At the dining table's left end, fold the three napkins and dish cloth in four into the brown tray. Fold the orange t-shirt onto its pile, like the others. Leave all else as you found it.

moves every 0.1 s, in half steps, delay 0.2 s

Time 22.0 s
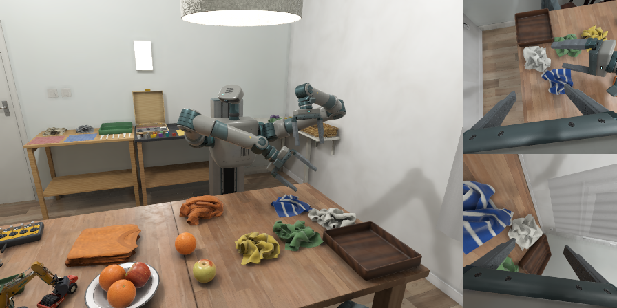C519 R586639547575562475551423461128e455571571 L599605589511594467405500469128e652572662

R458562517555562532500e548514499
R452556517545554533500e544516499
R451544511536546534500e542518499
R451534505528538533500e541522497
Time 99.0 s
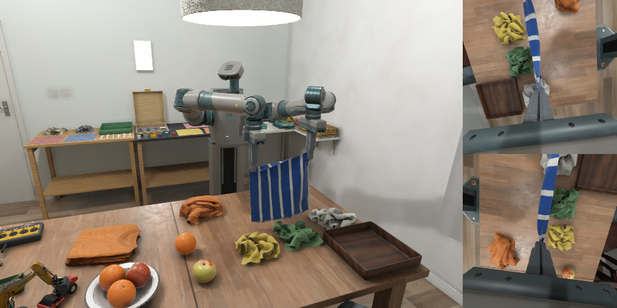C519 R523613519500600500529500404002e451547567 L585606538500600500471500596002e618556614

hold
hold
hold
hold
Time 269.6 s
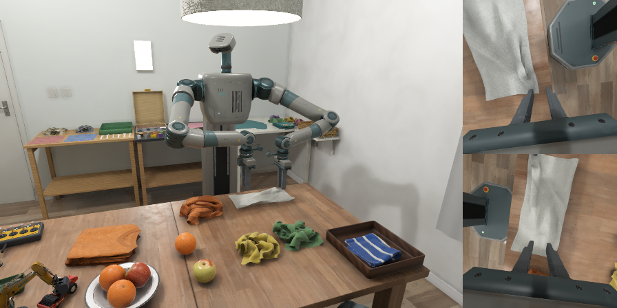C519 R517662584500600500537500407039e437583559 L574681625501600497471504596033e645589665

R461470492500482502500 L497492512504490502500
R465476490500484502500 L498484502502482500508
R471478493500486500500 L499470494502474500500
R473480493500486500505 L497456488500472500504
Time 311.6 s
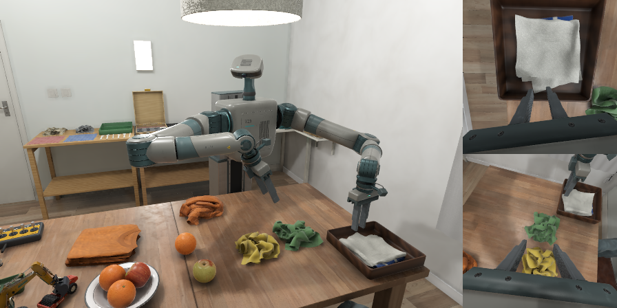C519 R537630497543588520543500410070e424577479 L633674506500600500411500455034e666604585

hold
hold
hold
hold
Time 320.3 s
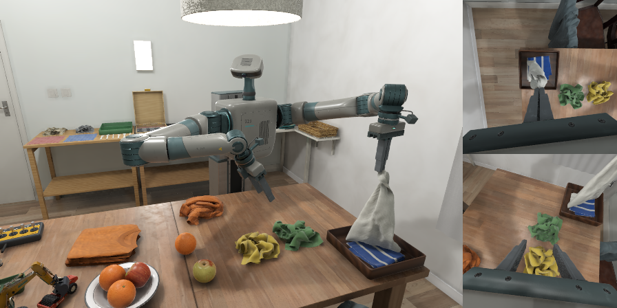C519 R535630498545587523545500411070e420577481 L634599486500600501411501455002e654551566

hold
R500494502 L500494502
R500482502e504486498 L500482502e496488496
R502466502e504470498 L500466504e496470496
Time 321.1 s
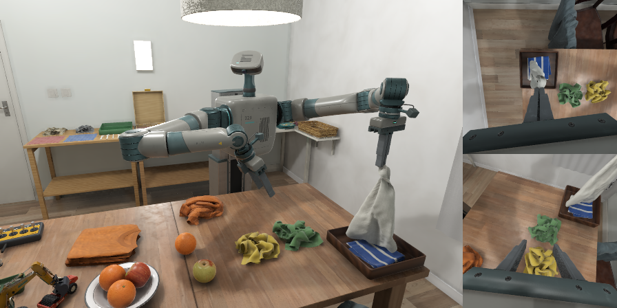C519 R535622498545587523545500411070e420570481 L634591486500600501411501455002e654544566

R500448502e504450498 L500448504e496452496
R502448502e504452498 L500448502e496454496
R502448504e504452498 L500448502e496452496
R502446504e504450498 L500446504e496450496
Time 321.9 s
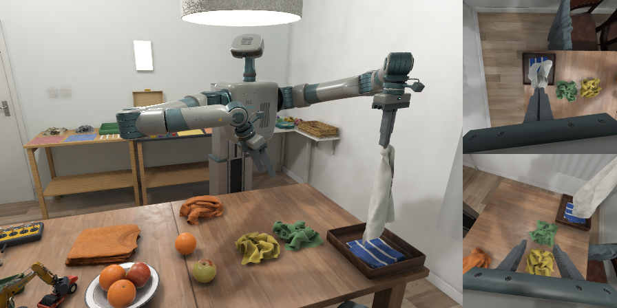C519 R534602498545587523545500411070e420552481 L633572486500600501411501455002e654526566

R502478504e504474498 Le498476496
hold
hold
L500496502
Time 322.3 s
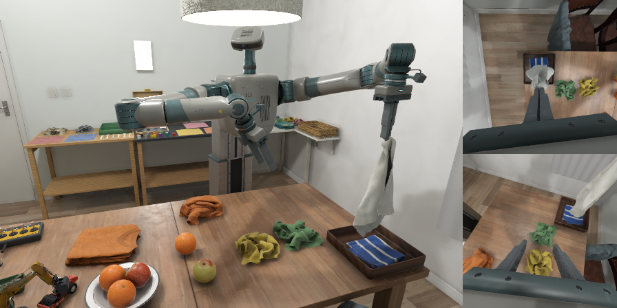C519 R535599498545587523545500411070e420546481 L634568486500600501411501455002e654520566

hold
hold
hold
hold
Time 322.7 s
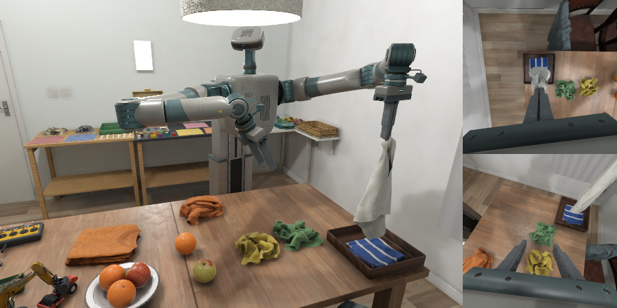C519 R535599498545587523545500411070e420546481 L633568486500600501411501455002e654520566

hold
hold
hold
hold
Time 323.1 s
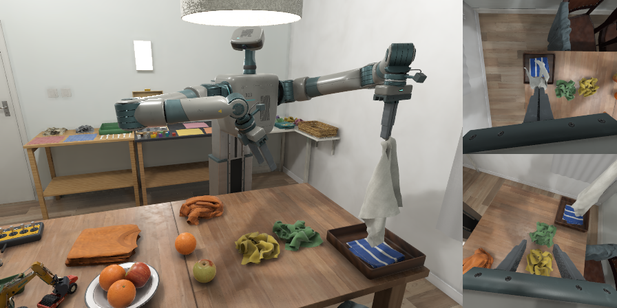C519 R535599498545587523545500411070e420546481 L633568486500600501411501455002e654520566

hold
hold
L502498504
hold
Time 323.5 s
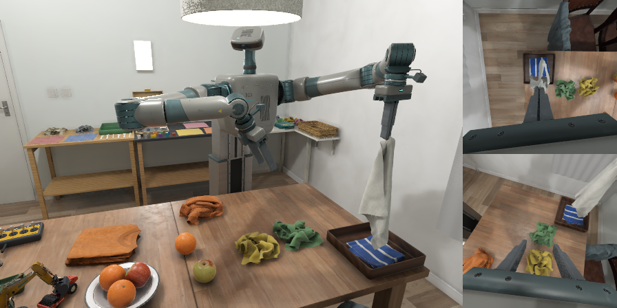C519 R535599498545587523545500411070e420546481 L633568486500600501411501455002e654520566

hold
hold
hold
hold
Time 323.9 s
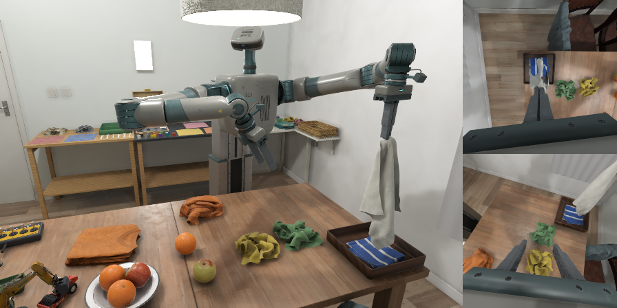C519 R535599498545587523545500411070e420546481 L634568486500600501411501455002e654520566

hold
hold
hold
hold
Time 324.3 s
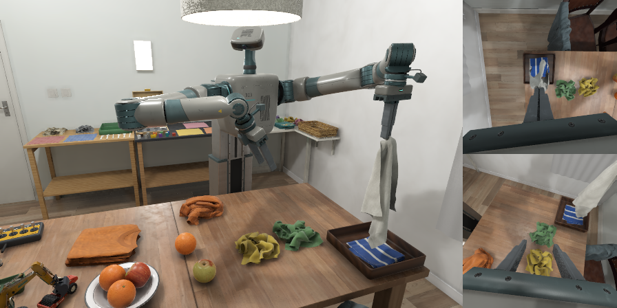C519 R535599498545587523545500411070e420546481 L634568486500600501411501455002e654520566

hold
L492484517
L482470530e506474519
L477464540498500502500e509462525
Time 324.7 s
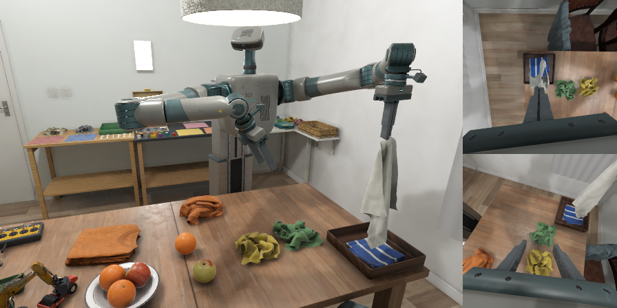C519 R535599498545587523545500411070e420546481 L633568486500600501411501455002e654520566

L475470543e511468527
R500498504 L473482545
L473490545
L471496543500498500500
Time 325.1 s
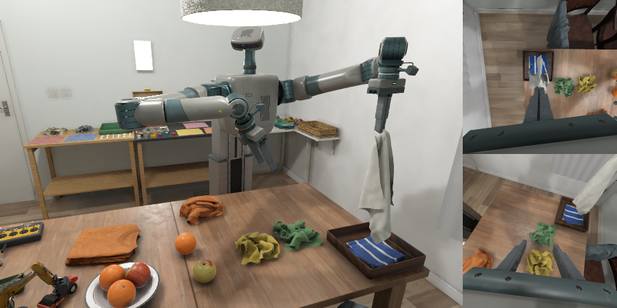C519 R534599498545587523545500411070e420546481 L629563493500600499411500455002e657514572

L471498545500496500500
L469498547
L468498549502496502500
L468498549
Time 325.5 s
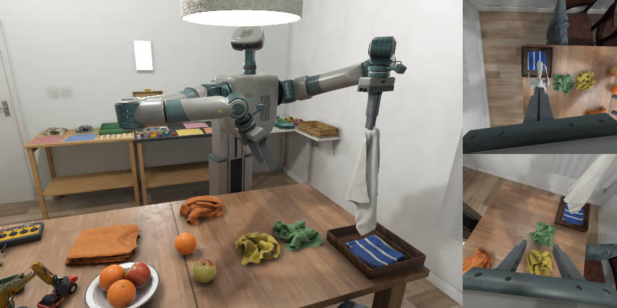C519 R535599498545587523545500411070e420546481 L623562501500600499412500453002e660514576

L468498549500496500500
L468498549
L466498551500496500500e508492517
L466498551e508492517
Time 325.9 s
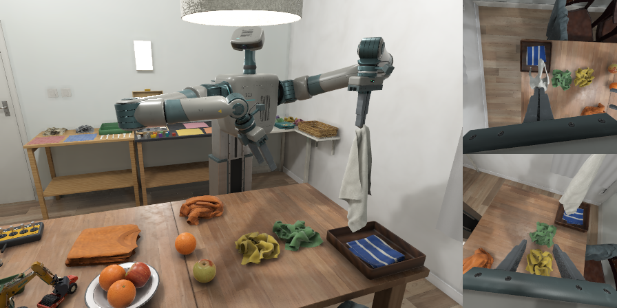C519 R535599498545587523545500411070e420546481 L618562509500600499413500452002e662513580

L464498550e506492515
L464498552502498502500e506494515
L466498551502496502500
L476498536
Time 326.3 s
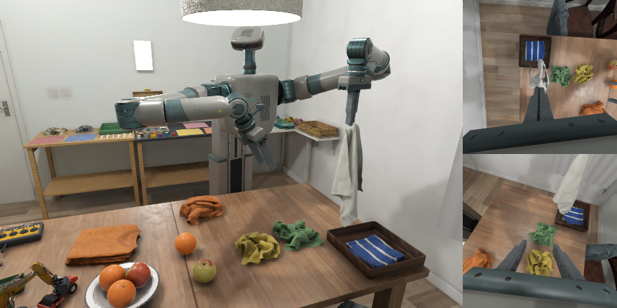C519 R535599498545587523545500411070e420546481 L611562518500600499413500450002e664511583

L488500521500498500500
hold
hold
hold
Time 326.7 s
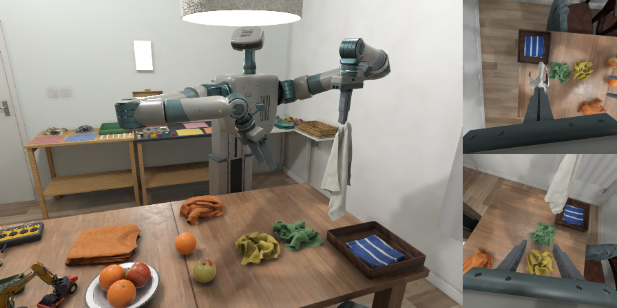C519 R535599498545587523545500411070e420546481 L609563521500600500414500449002e664511584

hold
hold
hold
L500498502 B499500500
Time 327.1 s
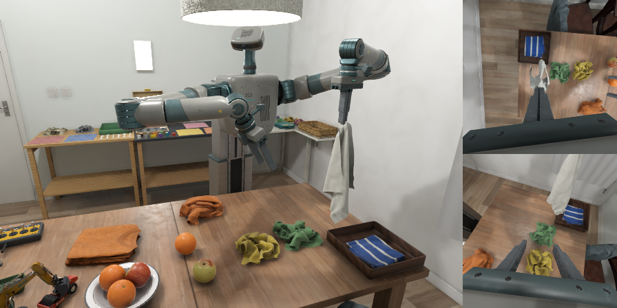C519 R535599498545587523545500411070e420546481 L609563521500600500414500449002e664511584

B493501497
B483501492
B472502487
B462503482
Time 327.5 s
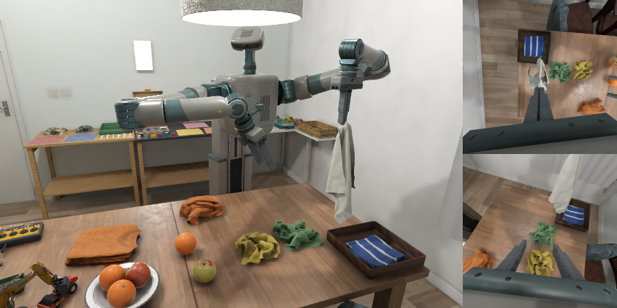C519 R532599500545587523544501410070e417546485 L607563522500600500414500450002e662511586

B453505478
B445506475
B440506472
B437506470
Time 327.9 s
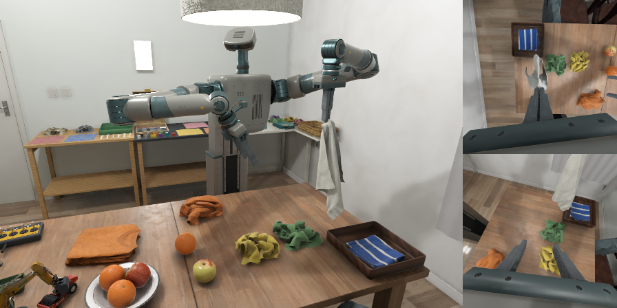C519 R513599521546587519537500407070e399546510 L589562538500600500410500457002e651510595

B436507470
B436507470
B439507471
B443506473
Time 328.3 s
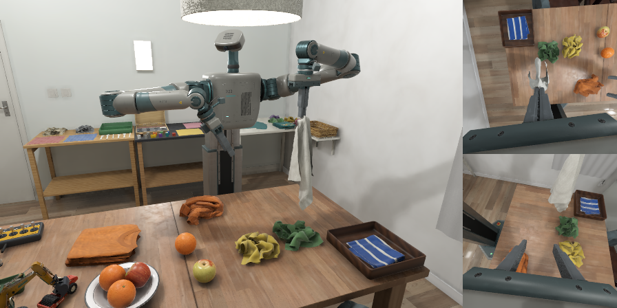C519 R492599548548587514528500404070e378546547 L569562558500600500406500465002e637511608

B449505476
B457504480
B467503484
B477502488
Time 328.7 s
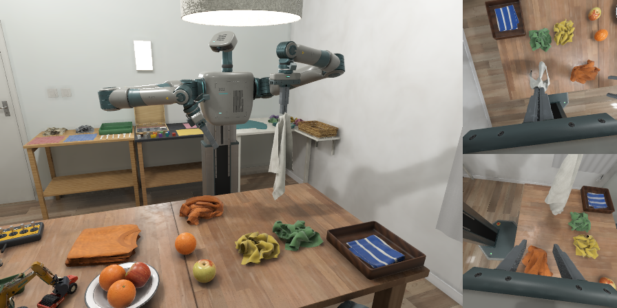C519 R478598570549587511522500402070e364546578 L556562574500600499404500471002e626511620

B488501494
hold
hold
hold
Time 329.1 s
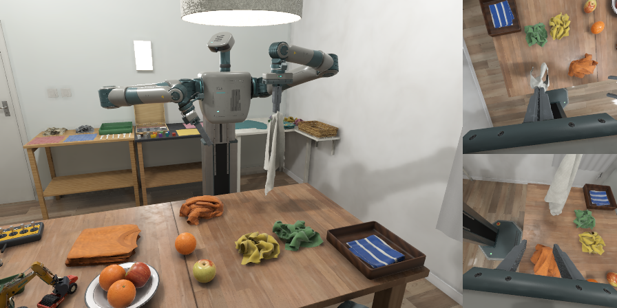C519 R475599574549587510520500402070e360546587 L553563577500600500404500473002e623511623

hold
hold
hold
hold
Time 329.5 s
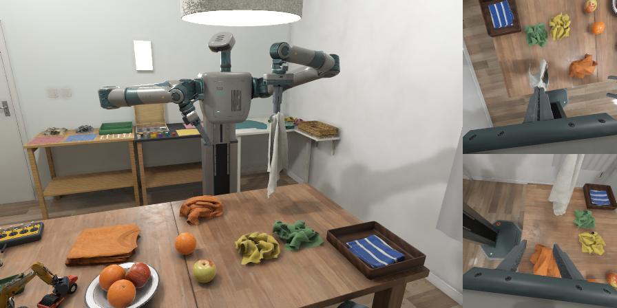C519 R475599574549587510520500402070e360546587 L553562577500600500404500473002e623511623

hold
hold
hold
hold
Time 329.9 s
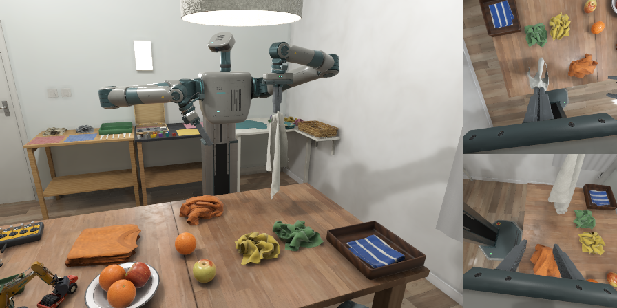C519 R475599574549587510520500402070e360546587 L553563576500600500404500473002e623511623

hold
hold
hold
R518512498500498496500 L502500502
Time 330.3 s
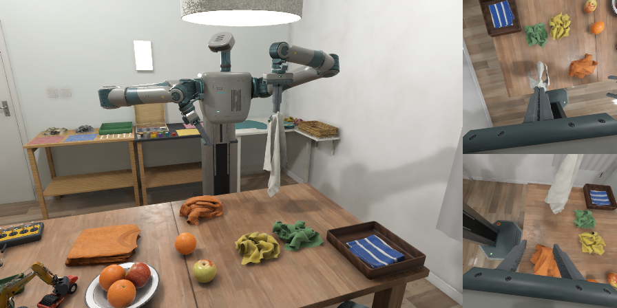C519 R475599574549587510520500402070e360546587 L553562577500600500404500473002e623511623

R537526492501498492500 L502502502
R551538490503496488500 L504502502
R556540488503496488500 L504504500
R556540488504496486500 L504504500500498500500
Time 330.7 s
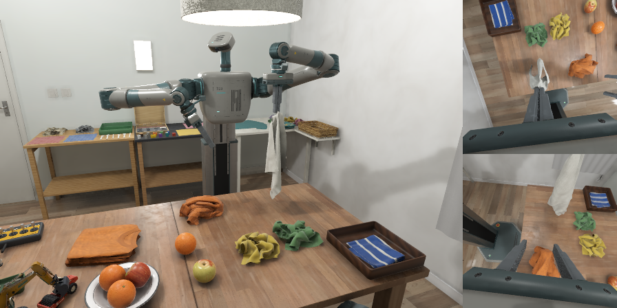C519 R480602572552585512522500402070e362549585 L553563577500600500404500473002e623511623

R554540488504498486500 L504504502
R554540488501498488500 L502502502
R554540488501498488500 L502502502
R554538488501496488500 L504504500
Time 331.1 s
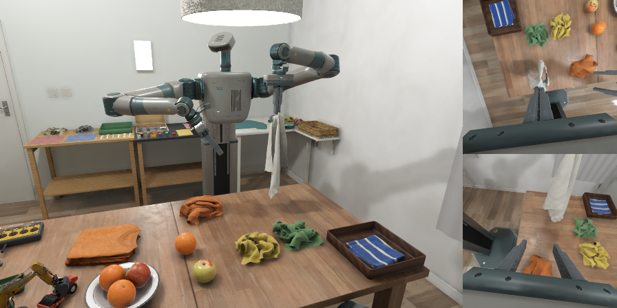C519 R490610570558580515524501403070e368555581 L553564576500600500404500472002e623511623

R554538486504496486500
R554538488504496486500 L504504500
R554540488503498488500e538536480 L502502502500498500500
R552540488501498488500e538534482 L502504502
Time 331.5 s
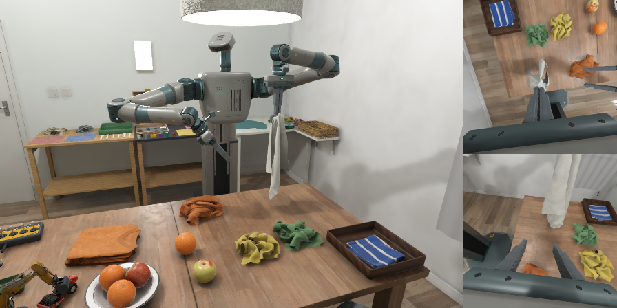C519 R499617567564575518526501404070e374562577 L554565576500600500404500472002e623512623

R552540488501498488500 L502502502
R554540488502496486500 L504504502
R550538488503498488500
R535524492501498492500 L502502502
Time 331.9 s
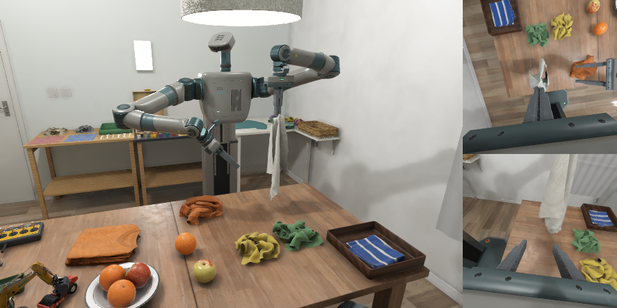C519 R509626564569569521529500404070e380569574 L554566576500600500404500471002e624512623

R518510498500500496500
hold
hold
hold
